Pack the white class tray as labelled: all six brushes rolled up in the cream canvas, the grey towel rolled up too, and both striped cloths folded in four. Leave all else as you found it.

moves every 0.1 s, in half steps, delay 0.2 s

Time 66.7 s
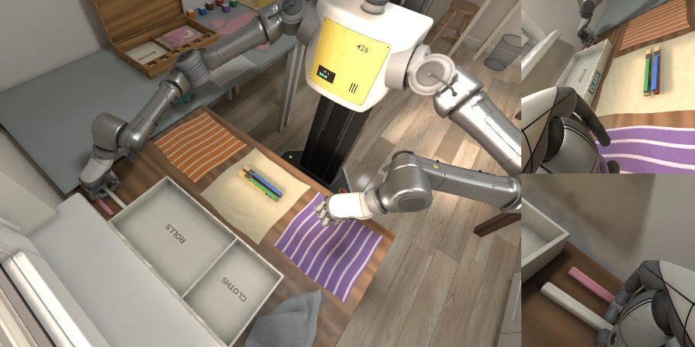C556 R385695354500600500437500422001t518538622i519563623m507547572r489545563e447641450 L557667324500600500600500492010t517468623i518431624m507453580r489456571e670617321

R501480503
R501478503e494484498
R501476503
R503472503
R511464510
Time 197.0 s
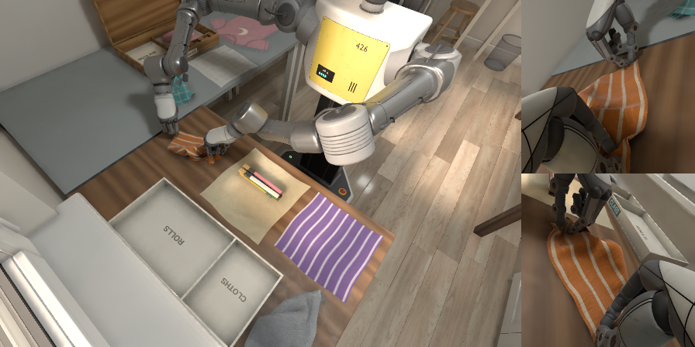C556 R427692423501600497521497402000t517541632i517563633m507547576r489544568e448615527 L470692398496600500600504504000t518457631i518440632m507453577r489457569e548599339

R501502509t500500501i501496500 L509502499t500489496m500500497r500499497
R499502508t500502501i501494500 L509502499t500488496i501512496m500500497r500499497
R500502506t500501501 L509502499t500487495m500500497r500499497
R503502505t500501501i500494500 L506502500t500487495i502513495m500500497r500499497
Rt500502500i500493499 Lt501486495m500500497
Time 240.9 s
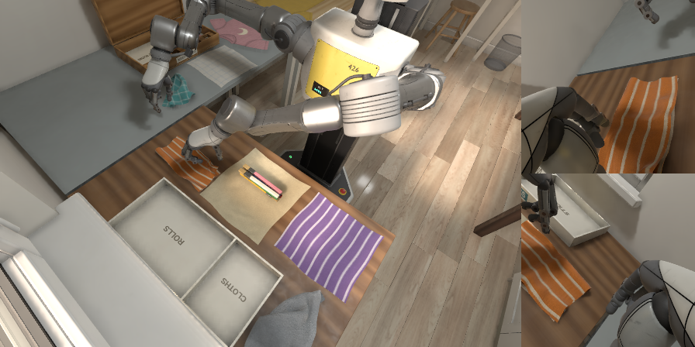C556 R421665431500600500458500409031t513518634i516584635m507547580r489543571e455620539 L461675381499600500600501510093t509507634i523393636m507402635r487415632e554582343

Lr501489498
hold
L501498503500504500500t501496501i501497499m500502500r500500499
L490498511500516500500t500495501m500501500r500503500
L481500519499526502500t500491502i500499500m500502500r500506500
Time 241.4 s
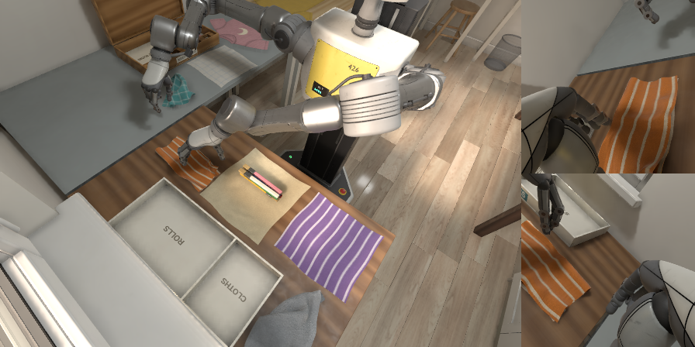C556 R421665431500600500458500409031t513518634i516584635m507547580r489543571e455620539 L461675381499600500600501508103t509509633i524392636m507389635r489388631e554582343

L477500520499530502500t500498500i500497499m500502500r500502500
L479502520500532500500t501497500i500500499m500505500r500504500
L481502521500530500500t500498499i500505499m500505500r500505500e475486545
L481504519502528501500t501497500m500505500r500506500e472482554
L482504517502526501500t501496500i500504500m500505500r500505500e470474566
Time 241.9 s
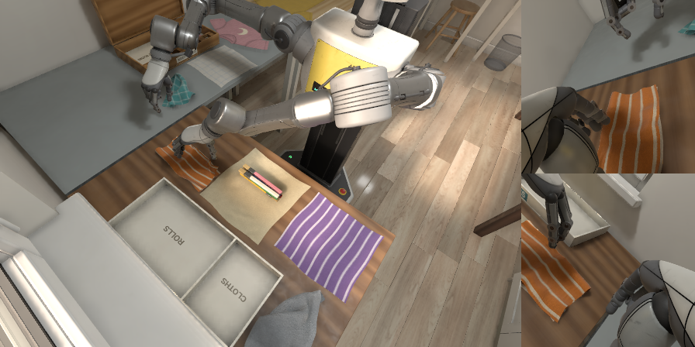C556 R421665431500600500458500409031t513518634i516584635m507547580r489543571e455620539 L454676386499600500598501481092t510502634i525394636m507394635r489395631e550580350

R502496501 L485502514499522502500t501496500i500505500m500505500e467466582
L493500508t500495500m500501500e479482552
Lt500488500i500508500m500503500e496514492
L505500497500500500500t500499500i500501500m500501500e510540451
L507500498t500503500m500502500e512556437
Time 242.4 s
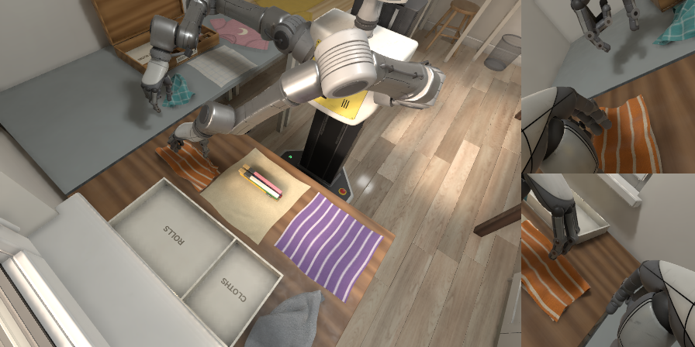C556 R420665431501600500458500409031t513518634i516584635m507547580r489543571e455620539 L450677390498600501594502466077t511494634i525402635m507399635r489400631e545576360

Le512566437
L503498503500502500500t500501500i500501500m500503500r500503500e510564449
R503498503 L498504508500510500500t500499500e499546479
L491506510499516502500i500502500
L488506511499520502500r500502500
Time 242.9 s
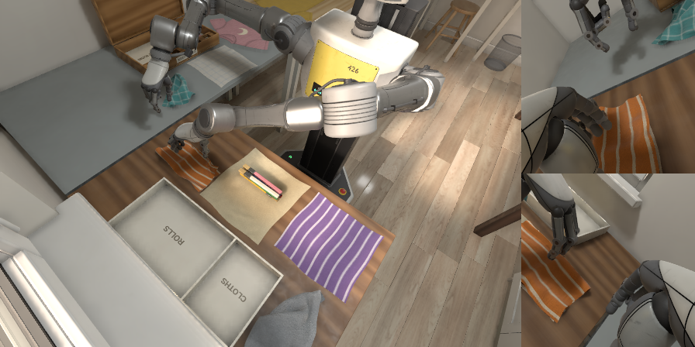C556 R421665431500600500458500409031t513518634i516584635m507547580r489543571e455620539 L450677390499600501593501463077t511496634i524403635m507403635r489402631e548590347

L493508510500518500500t500494500i500504500m500502500r500503500
L495508509500516500500t500499500i500502500r500502500
L498508506500516500500t500497500i500503500m500503500r500502500
L499508504502514501500t500495500i500503500
L501510504502512501500t500499500i500502500r500502500
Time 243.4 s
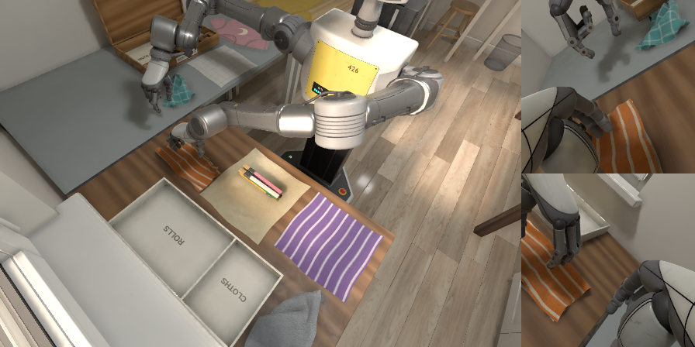C556 R421665431500600500458500409031t513518634i516584635m507547580r489543571e455620539 L447680392499600501585501448071t512493634i524406635m507405635r489405631e545598347

L501512504499512502500t500498500i500502500m500501500
L499512504499510502500t500501500i501500500m500502500
L499516502500508500500e489528507
L501516503500508500500m500501500
L502518501500508500500
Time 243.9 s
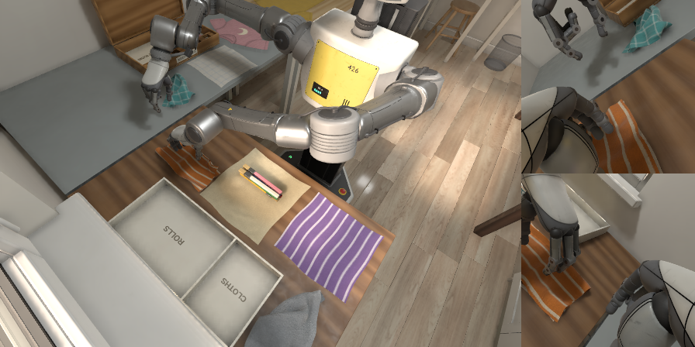C556 R421665431500600500458500409031t513518634i516584635m507547580r489543571e455620539 L446684393499600502580502439066t512490634i525409635m507408635r489407631e544605346

L504516501500506500500
L502508501
hold
hold
L504498501
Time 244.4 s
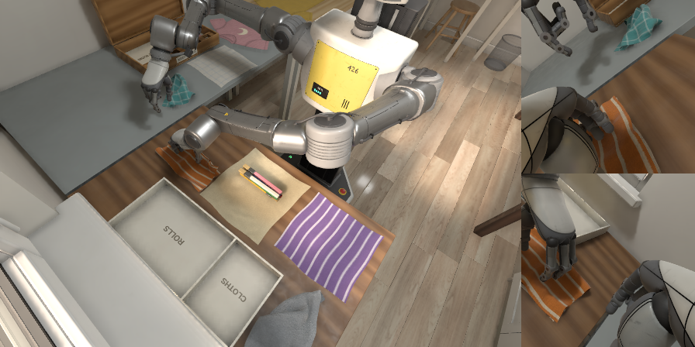C556 R421665431500600500458500409031t513518634i516584635m507547580r489543571e455620539 L446687393499600502577502436066t512490634i525408635m507408635r489407631e544610346

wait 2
L503502499
L503506497
L504508495
L501508496
L501508498
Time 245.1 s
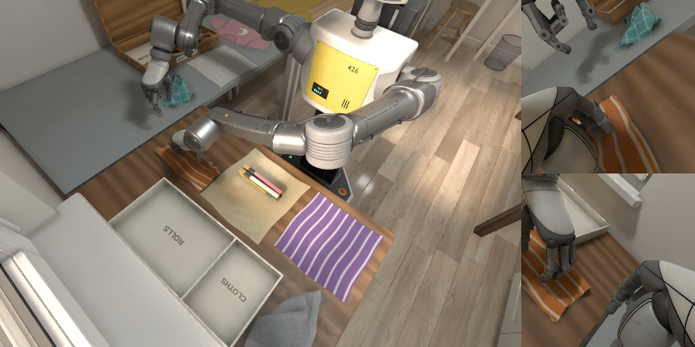C556 R421665431500600500458500409031t513518634i516584635m507547580r489543571e455620539 L446689392499600502577502436066t512490634i525408635m507408635r489407631e544611346

L503506499
L504506499
L504506499
L502506501
L502506501
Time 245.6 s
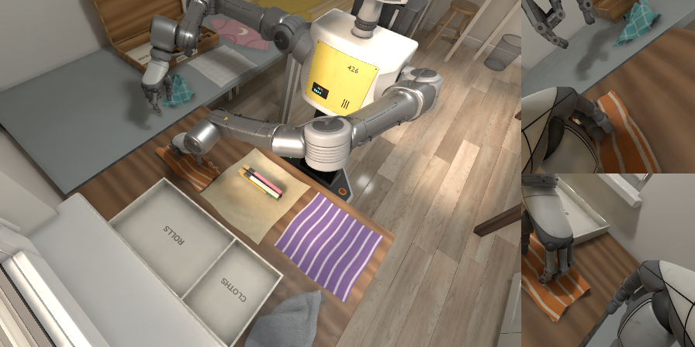C556 R421665431500600500458500409031t513518634i516584635m507547580r489543571e455620539 L446691392499600502577502436066t512490634i525408635m507408635r489407631e543612346

Lt500499500
L504506499500500500500
hold
hold
Lt500498500i499502500m500502500r500502500
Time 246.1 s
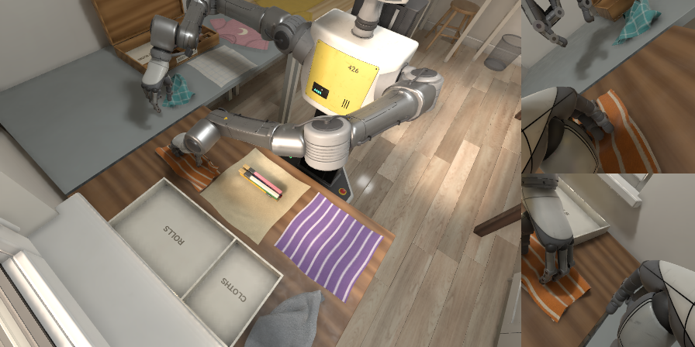C556 R421665431500600500458500409031t513518634i516584635m507547580r489543571e455620539 L446691392499600501577501436066t512490634i525408635m507408635r489407631e543613346

Lt500494500i499504500r500506500
Lt501486499i499508500m500504500r500506500
Lt501477497i499512499m500506499r500505500
Lt502475496i499513498m500508499r500504500
Lt501484498i500510499m500508500r500506500
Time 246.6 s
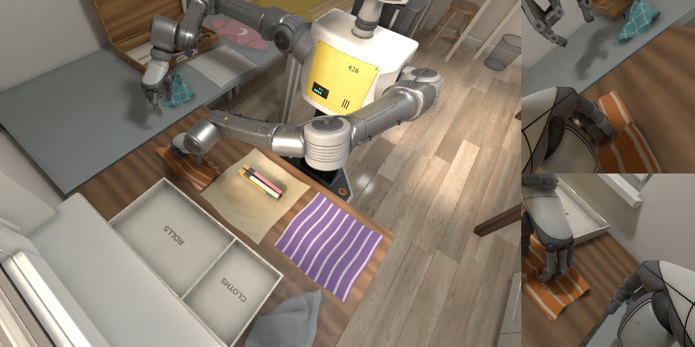C556 R421665431500600500458500409031t513518634i516584635m507547580r489543571e455620539 L446692392499600501577501436050t514480633i524416635m507412635r489413631e543613346

Lt499496500m500506500r500509500
L504502499t498503502m500505501r500509500
Lt498505502i500502501r500507500
Lt498505502i500501501
Lt498507501i500497500m500499500r500498500
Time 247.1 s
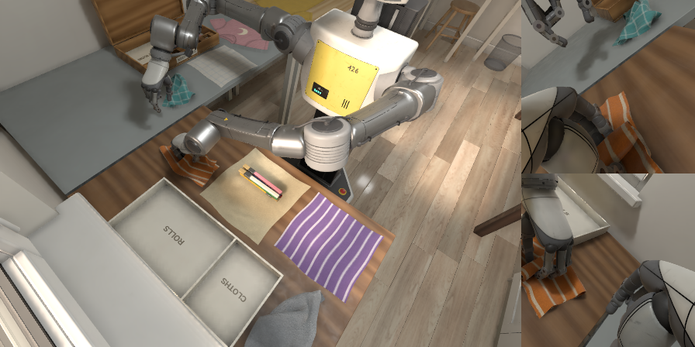C556 R421665431500600500458500409031t513518634i516584635m507547580r489543571e455620539 L446692392499600502577502436028t516467632i524425634m507422635r489425631e543613346

Lt498512501i501493500m500495500r500492500
Lt498515501i501490501m500493501r500489500
Lt498514501i500491501m500494501
Lt498512501i500494501m500495501
Lt498510500i500495500
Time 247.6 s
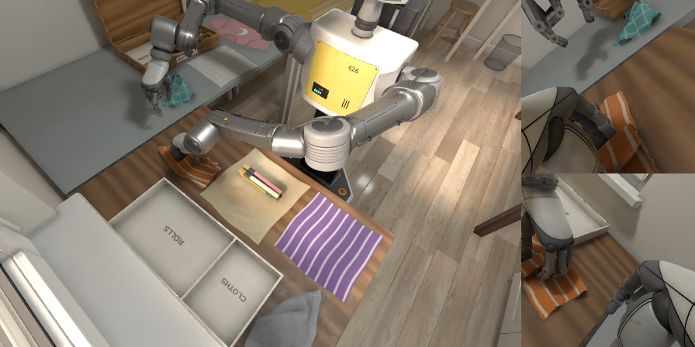C556 R421665431500600500458500409031t513518634i516584635m507547580r489543571e455620539 L446691392499600501577502436046t514479634i525417635m507416635r489416631e543613346

Lr500499500
Lt500501501i500501500m500502500r500501500
Lt501491500i500504500r500505500
Lt502481498i499510499m500504499
Lt502472495i499514498m500507499
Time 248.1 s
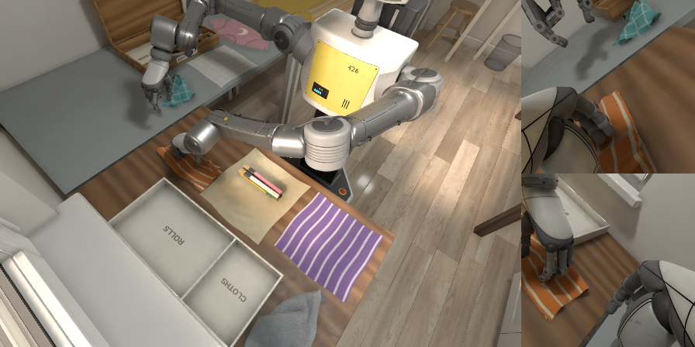C556 R421665431500600500458500409031t513518634i516584635m507547580r489543571e455620539 L446691392499600501577502436053t513485634i525415636m507415635r489416631e543613346

Lt502475494i499514497m500508498r500503500
Lt500488497i500509498m500507499r500506500
Lt498500501i500503500m500504500r500507500
Lt498507503i500499501m500502501r500506500
Lt498507502i500498501m500500501r500503500
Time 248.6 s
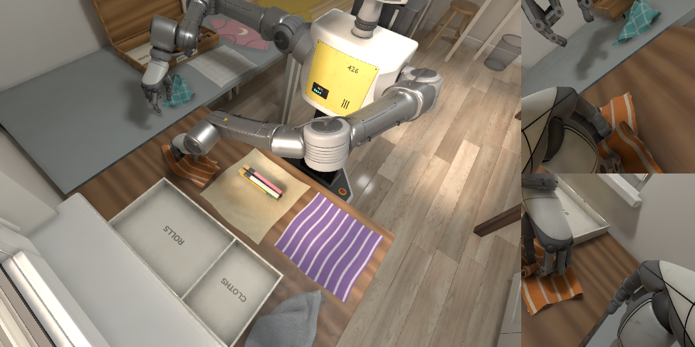C556 R421665431500600500458500409031t513518634i516584635m507547580r489543571e455620539 L446692392499600502577502436014t518458630i524430633m506425633r489425631e543613346

Lt498510502i501495501m500498501r500498500
L504502501500500500500t497513502i501492502m500496501r500494500
Lt498513502i501492502r500494500
Lt498512502i501493501m500496501
L504504499t498510501i500494501m500497501
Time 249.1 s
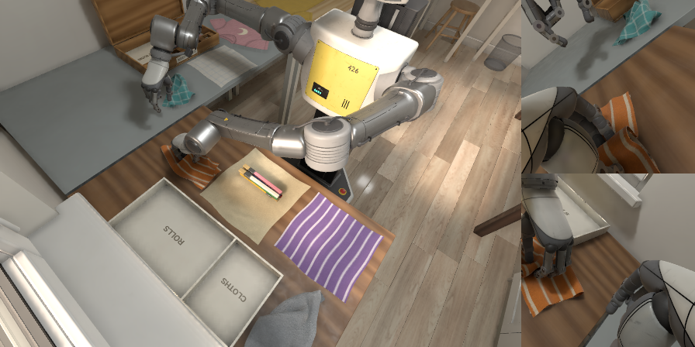C556 R421665431500600500458500409031t513518634i516584635m507547580r489543571e455620539 L446692392498600502577502436031t515471633i525425635m506423635r489422631e543613346

Lt498509501i500495501m500499501
Lt499506501
Lt500501501i501500500r500502500
Lt501491499i500505499m500502499r500505500
Lt501483497i499510498m500505499
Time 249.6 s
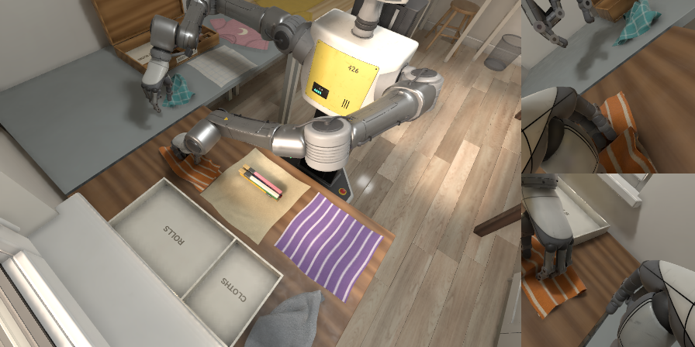C556 R421665431500600500458500409031t513518634i516584635m507547580r489543571e455620539 L446691392499600501577502436041t514478634i525420636m507421636r489421631e543613346

Lt502478495i499512498m500506499r500503500
Lt502477493i499513497m500507498r500503500
Lt500487496m500506499r500504500
Lt499498500i500503500r500505500
Lt498505503i500500501m500501501r500504500
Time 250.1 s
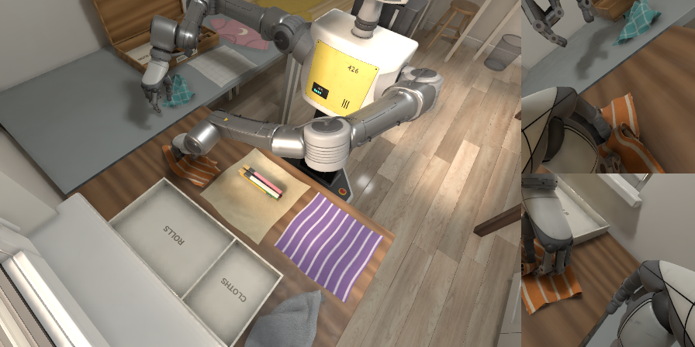C556 R421665431501600500458500409031t513518634i516584635m507547580r489543571e455620539 L446692392499600502577502436005t518453629i524434633m507429633r489428631e543613346

Lt498508503i500499501r500504500
Lt498508503m500500501r500503500
Lt498507502i500498501r500503500
Li501497501m500500501
Lt499504501
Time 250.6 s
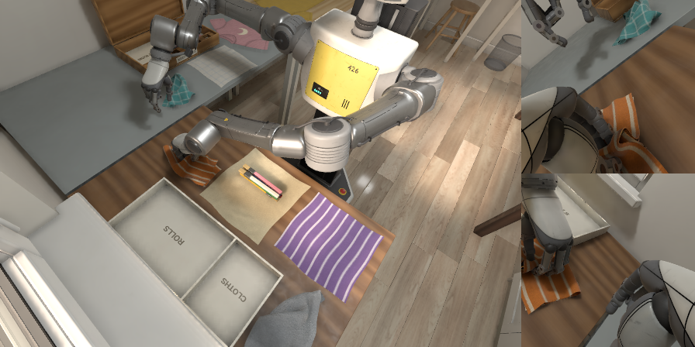C556 R421665431500600500458500409031t513518634i516584635m507547580r489543571e455620539 L446692392499600502577502436013t517462632i524434634m506431634r489434631e543613346

Lt499504501
Lt499504501i500497501m500499501
Lt499504501
hold
Lt499504501
hold
Lt499504501i500497501r500499500
Lt499503501i500498501m500500501r500496500
L504504499501500503500t499501500r500499500
Lt500493498i500503499m500502499r500502500
Lt501483495i499509497m500505498
Lt502476491i499513495m500507497
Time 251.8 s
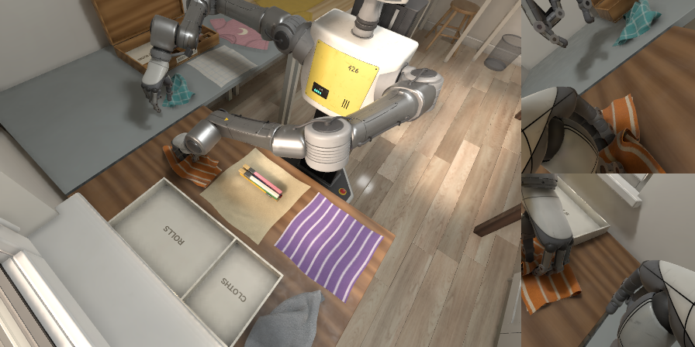C556 R421665431500600500458500409031t513518634i516584635m507547580r489543571e455620539 L446692392497600502577503436017t516465633i524432635m506431635r489433631e544613345

Lt501481492
L504500501502500501500t501485494i499510497m500505499r500501500
Lt501485494
Lt501485494r500502500
Lt501484493i498512496m499506498r500503500
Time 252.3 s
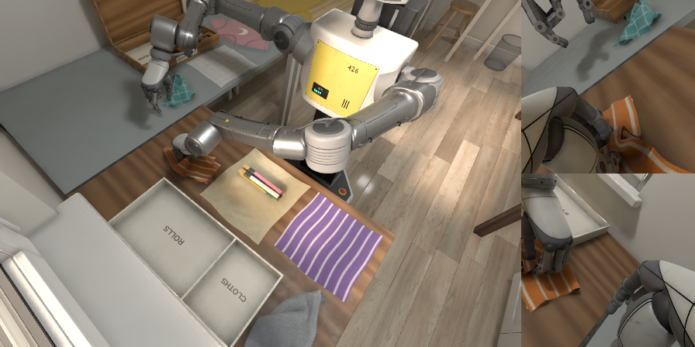C556 R421665431500600500458500409031t513518634i516584635m507547580r489543571e455620539 L446692392497600503577504436002t518454631i524437633m507435634r489436631e544614345

L504502501t501484493
Lt501483493
Lt501483493m500506498
Lt501483492r500501500
Lt501482492i499513495
Lt501482492
Lt501482492m500507498
Lt501482492
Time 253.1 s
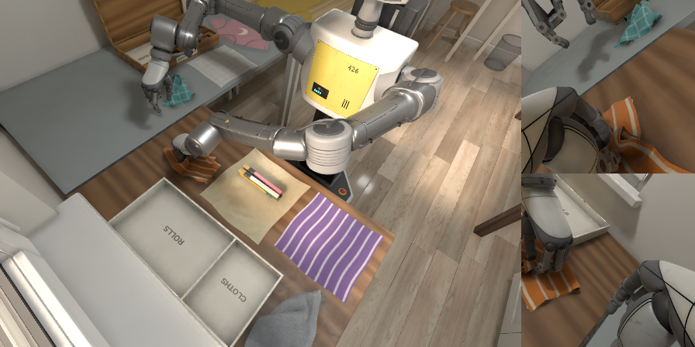C556 R421665431500600500458500409031t513518634i516584635m507547580r489543571e455620539 L446692392497600503577505436001t518454631i524437634m507436634r489439631e544614345

L504498501t501482492
L504494501498500499500t501482492r500501500
L504488501t501482492i498514495
L504484501499500497500t501482492
L504480501499500497500t501481492e495486509
L504480501498500499500t501481492m499507497r500501500e496486507
L504478501498500499500t501481491
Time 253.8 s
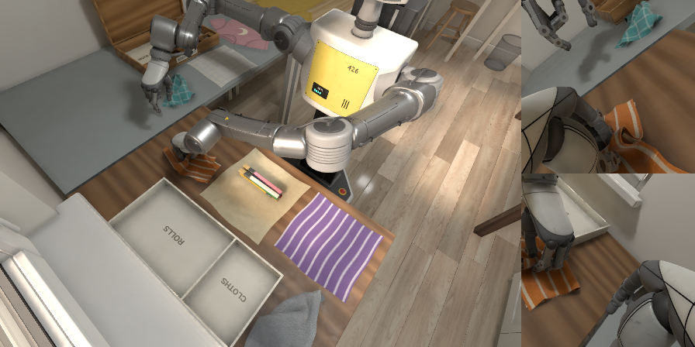C556 R421665431500600500458500409031t513518634i516584635m507547580r489543571e455620539 L446689392498600502577503436001t518454631i524437634m507437635r489440632e544611346

L504476501t501481491
L502474501498498499500t501481491m500507497
L502472501t501481491
L504470501499498497500t501481491
L504468501t501481491
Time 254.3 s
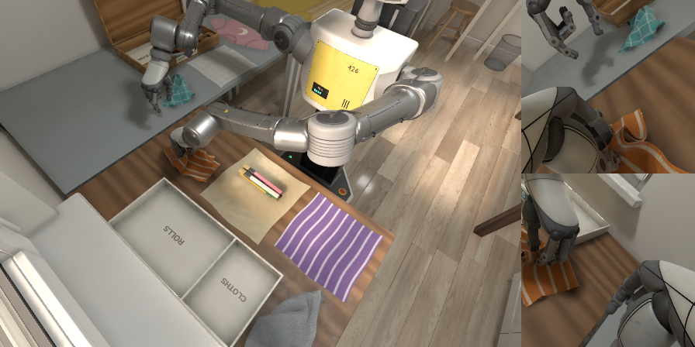C556 R421665431500600500458500409031t513518634i516584635m507547580r489543571e455620539 L446683392499600501578501437001t518454632i524437635m506437635r489440632e544606346

L503466499500496500500t501481491
L503466499500496500500t501481491e501480504
L504476501t501481491e498488506
Lt501481491e496500505
L502498501t501481491
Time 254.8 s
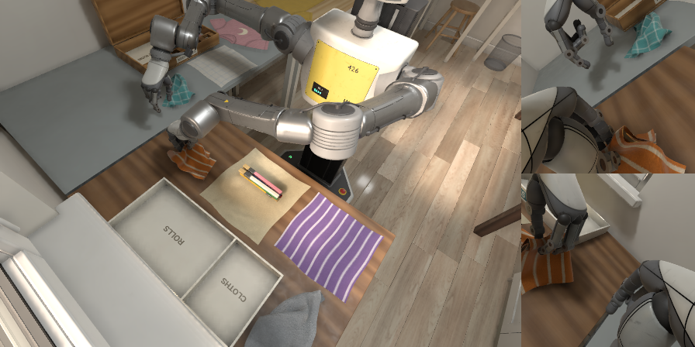C556 R421665431500600500458500409031t513518634i516584635m507547580r489543571e455620539 L446675392500600500579500439001t518454632i524437635m506437635r489440632e545601346

Lt501481491
Lt501481491
L504496499t501481491
L504488495500496500500t501481491
L503478490500492500500t501481491
L502474488500492500500t501481491
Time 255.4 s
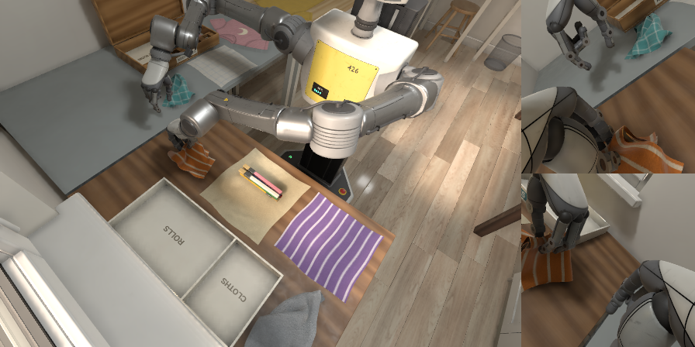C556 R421665431500600500458500409031t513518634i516584635m507547580r489543571e455620539 L446675392500600500579500439001t518454632i524437635m506437635r489440632e545600346

L502472488499492502500t501481491
L502474488499492502500t501481491
L502474488500492500500t501481491
L500474485500492500500t501481491e501484504
L500472485500490500500t501481491
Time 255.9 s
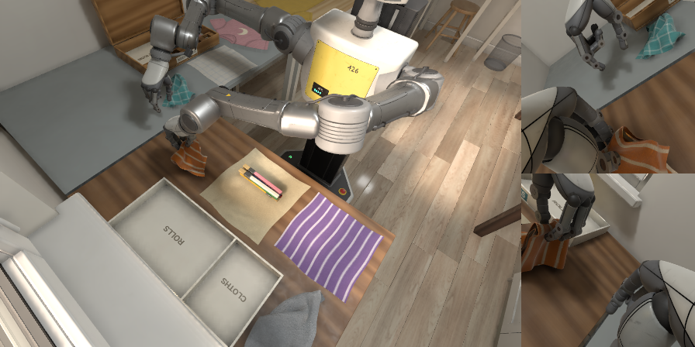C556 R421665431500600500458500409031t513518634i516584635m507547580r489543571e455620539 L446668388500600500584500445001t518454632i524437635m506437635r489440632e547595345

L502472488500490500500t501481491
L502474488500492500500t501481491
L502474486500492500500t501481491
L502474486500492500500t501481491
L502474488500492500500t501481491
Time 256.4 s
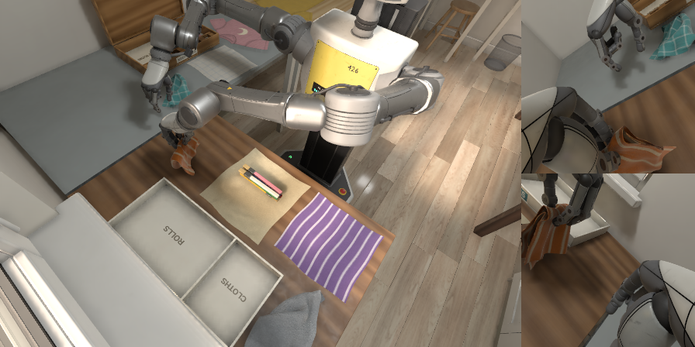C556 R421665431500600500458500409031t513518634i516584635m507547580r489543571e455620539 L445662385500600501588500452001t518454632i524437635m506437635r489440632e549589345

L502474488500492500500t501481491
L502482492500494500500t501481491
Lt501481491
Lt501481491
Lt501481491
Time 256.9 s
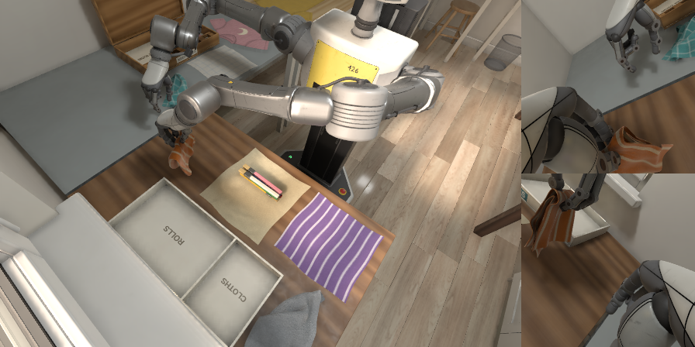C556 R421665431500600500458500409031t513518634i516584635m507547580r489543571e455620539 L445656382500600501591500458001t518454632i524437635m506437635r489440632e550586345

Lt501481491
Lt501481491
Lt501481491
Lt501481491
Lt501481491
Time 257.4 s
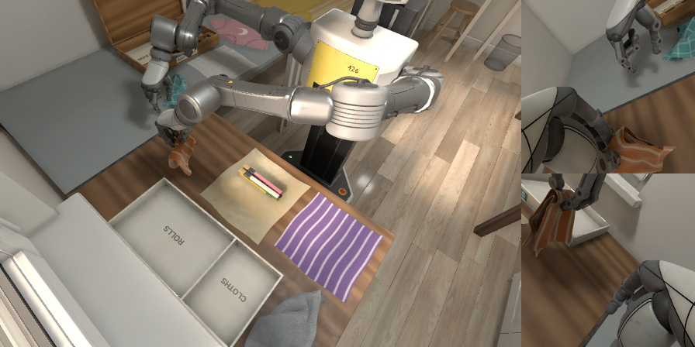C556 R421665431500600500458500409031t513518634i516584635m507547580r489543571e455620539 L445656382500600501591500458001t518454632i524437635m506437635r489440632e550586345

Lt501481491
Lt501481491
Lt501481491
Lt501481491
Lt501481491
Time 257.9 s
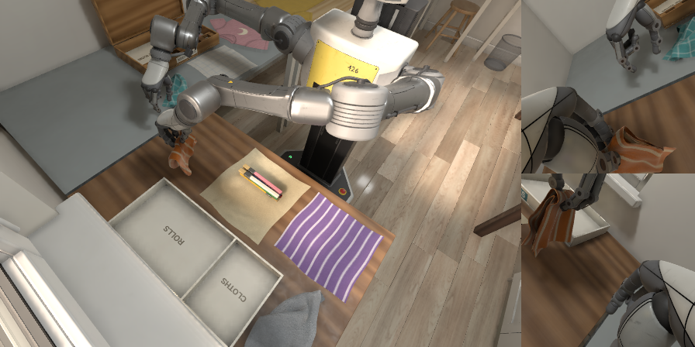C556 R421665431500600500458500409031t513518634i516584635m507547580r489543571e455620539 L445656382500600501591500458001t518454632i524437635m506437635r489440632e550586345

Lt501481491
Lt501481491
Lt501481491
Lt501481491
Lt501481491
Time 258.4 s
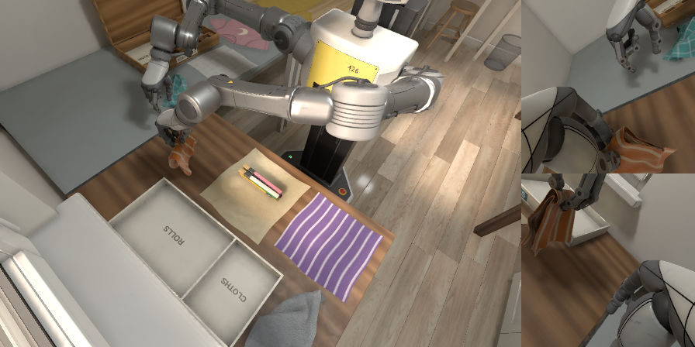C556 R421665431500600500458500409031t513518634i516584635m507547580r489543571e455620539 L445656382500600501591500458001t518454632i524437635m506437635r489440632e550586345

Lt501481491
L506496496499498502500t501481491
L519490475499488502500t501481491e514476494
L534484452500478500500t501481491e531456489
L542482440500472500500t501481491e538454485
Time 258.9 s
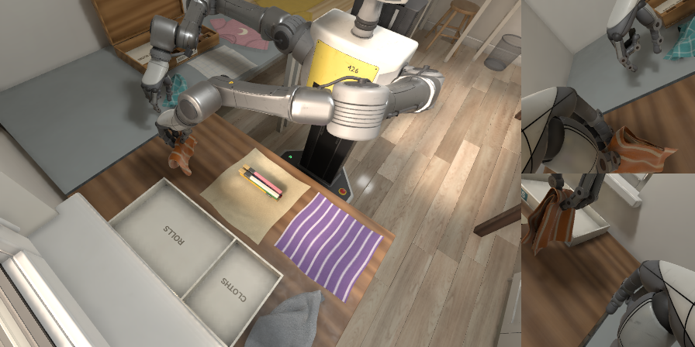C556 R420665431501600500458500409031t513518634i516584635m507547580r489543571e455620539 L446656379500600500592500462001t518454632i524437635m506437635r489440632e552584345

L541484440500470500500t501481491e538458487
L541486440500470500500t501481491e535460490
L541488440499472497500t501481491e536464493
L543490438501472498500t501481491e534468492
L544492436500472500500t501481491
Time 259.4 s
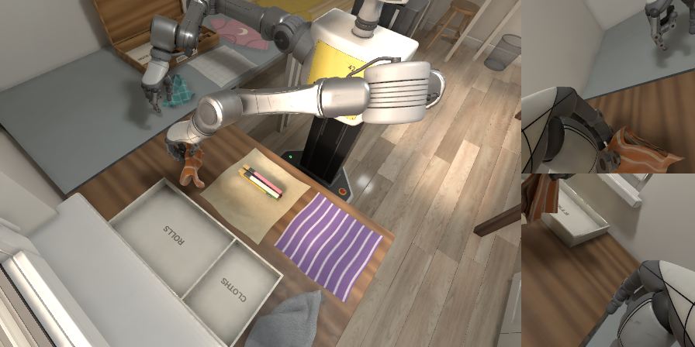C556 R421665431501600500458500409031t513518634i516584635m507547580r489543571e455620539 L457652363500600501599500488001t518454632i524437635m506437635r489440632e563571341

L544494434498470499500t501481491
L546498431498468499500t501481491
L549500426500468500500t501481491e537486484
L552500422500466500500t501481491
L553498420500464500500t501481491
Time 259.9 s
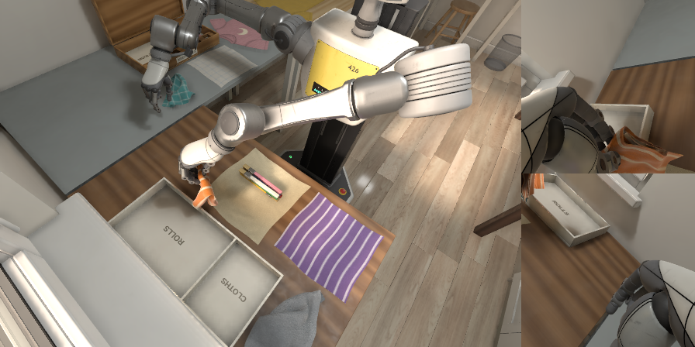C556 R421665431501600500458500409031t513518634i516584635m507547580r489543571e455620539 L468651344500600500599500517001t518454632i524437635m506437635r489440632e575564338

L554498419500466500500t501481491
L554500419499466497500t501481491e535498482
L553500420499466497500t501481491e529496488
L549498426500468500500t501481491e529498488
L548498429500470500500t501481491
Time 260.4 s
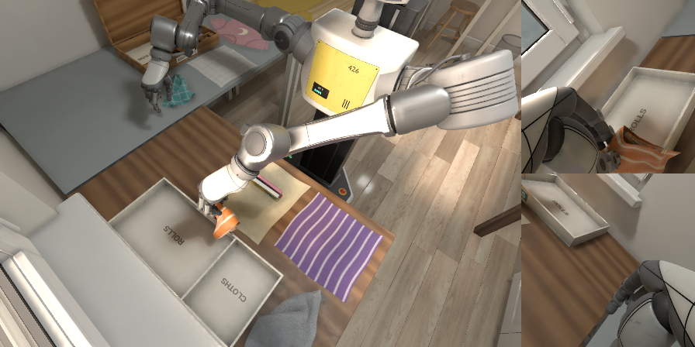C556 R421665431500600500458500409031t513518634i516584635m507547580r489543571e455620539 L482651322500600501588500548001t518454632i524437635m506437635r489440632e586563332

L546498437498472499500t501481491
L541498444498474499500t501481491
L534498454498478499500t501481491
L528500465500484500500t501481491
L525502474500486500500t501481491e513516485
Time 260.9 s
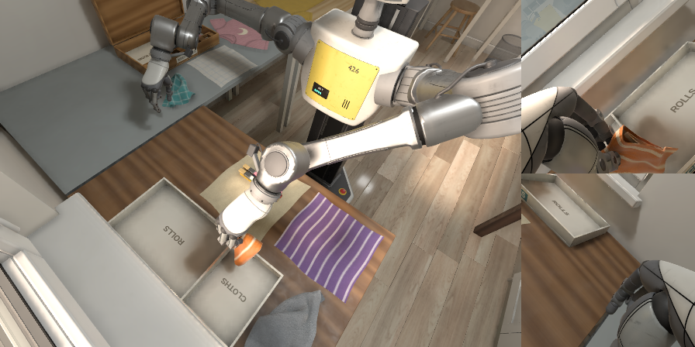C556 R421665431500600500458500409031t513518634i516584635m507547580r489543571e455620539 L493651305500600500573500568001t518454632i524437635m506437635r489440632e594563328

L523506480500488500500t501481491e512520483
L520514483500492500500t501481491e507518485
L517518487498492499500t501481491
L512522489t501481491
L509524492500496500500t501481491
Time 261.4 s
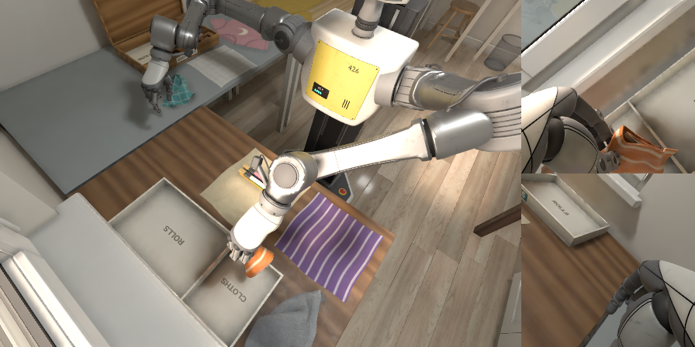C556 R421665431500600500458500409031t513518634i516584635m507547580r489543571e455620539 L498654299500600500566500576001t518454632i524437635m506437635r489440632e598567325

L504528495500496500500t501481491
L499534496500496500500t501481491
L498538493t501481491
L497536491500498500500t501481491
L493532489t501481491
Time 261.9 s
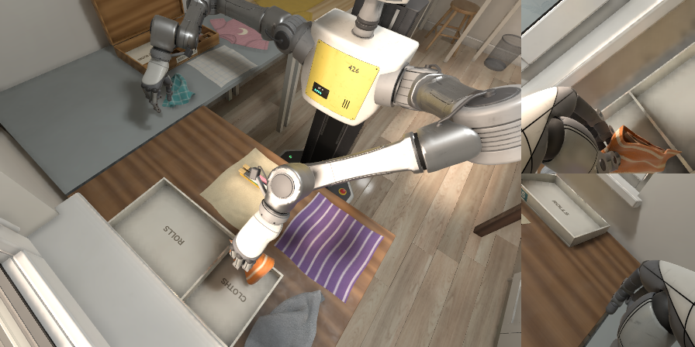C556 R421665431500600500458500409031t513518634i516584635m507547580r489543571e455620539 L498663297500600500563500578001t518454632i524437635m506437635r489440632e595572322

L490530486t501481491e473522498
L487528481503500499500t501481491
L484526478504500499500t501481491
L483526475505500497500t501481491
L483524475503500497500t501481491
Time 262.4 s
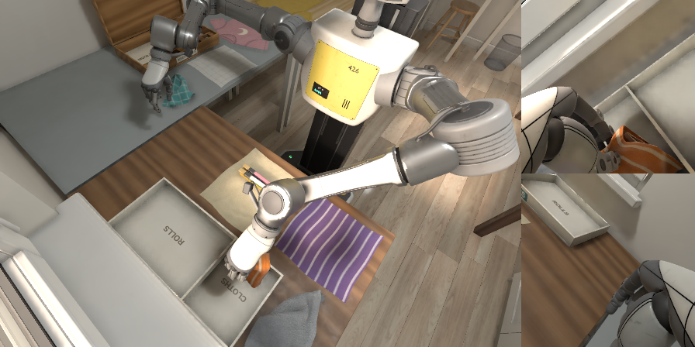C556 R421665431500600500458500409031t513518634i516584635m507547580r489543571e455620539 L495672293501600502563497578001t518454632i524437635m506437635r489440632e589578321

L483522475503500497500t501481491
L483522475503500497500t501481491
L484518478503500499500t501481491
L485518481503500499500t501481491
L488518479503500499500t501481491
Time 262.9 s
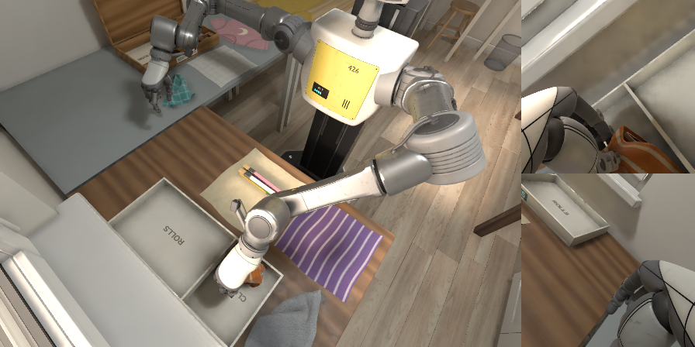C556 R421665431500600500458500409031t513518634i516584635m507547580r489543571e455620539 L489679286505600506563492578001t518454632i524437635m506437634r489440632e582585321

L487520481503500499500t501481491
L487518481503498499500t501481491
L487516481t501481491
L487514481501500498500t501481491
L488514484t501481491e468530509
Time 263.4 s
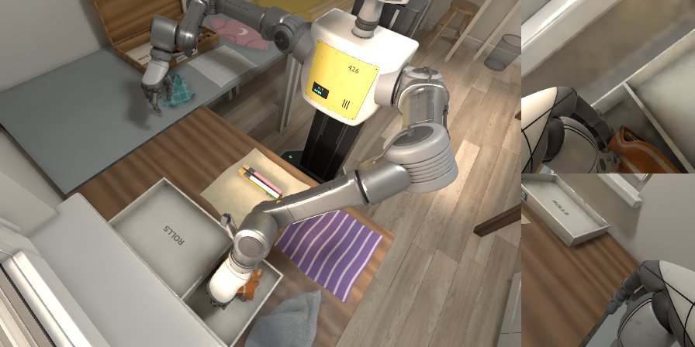C556 R421665431500600500458500409031t513518634i516584635m507547580r489543571e455620539 L485684281507599509562489578001t518454632i524437635m506437634r489440632e576593322

L488514484503500499500t501481491
L490512484503500499500t501481491
L497508491t501481491
Lt501481491
Lt501481491
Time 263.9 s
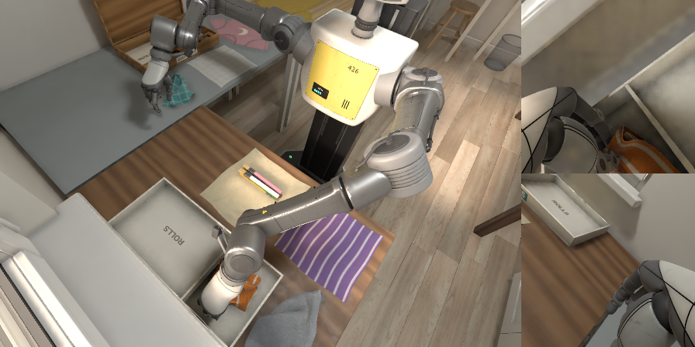C556 R421665431500600500458500409031t513518634i516584635m507547580r489543571e455620539 L482688277509599511562486577001t518454632i524437635m506437634r489440632e571600323

Lt501481491
Lt501481491
Lt501481491
Lt501484493i499513496m500506498r500499500
Lt499496498i500504498m500500499r500495500
Lt498511501i500495500m500494500r500492499
Lt497516503i500491501m500492501r500492499
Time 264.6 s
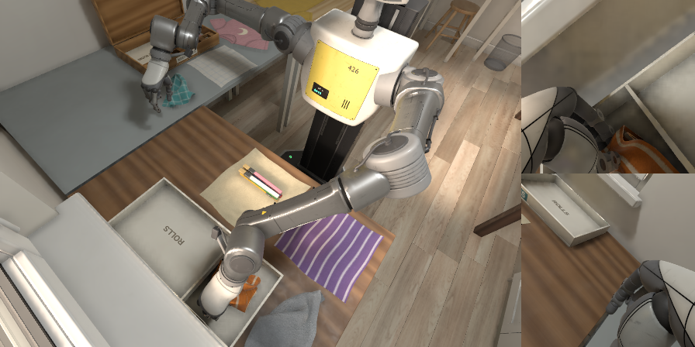C556 R421665431500600500458500409031t513518634i516584635m507547580r489543571e455620539 L482688277509599511562486577001t518454632i525437635m506437635r489440632e571600323

Lt497517503i500490501m500492501r500492500
Lt498508502i500495501m500496501
Lt500502500i500499500m500499500
hold
hold
